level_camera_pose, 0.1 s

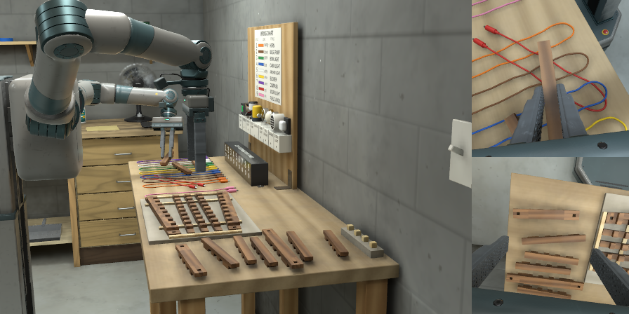R -102 286 1415, 0 100 0, -21 0 98, 128. L -295 456 2384, -2 87 -50, -100 0 5, 21. Base. Camera 550, 0 19 98, 100 1 0
R475571604500600500479500598128 L426614846498587450400500505021 B500500500

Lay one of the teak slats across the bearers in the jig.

R474571604500600500479500598128 L430614827488586451403500524000
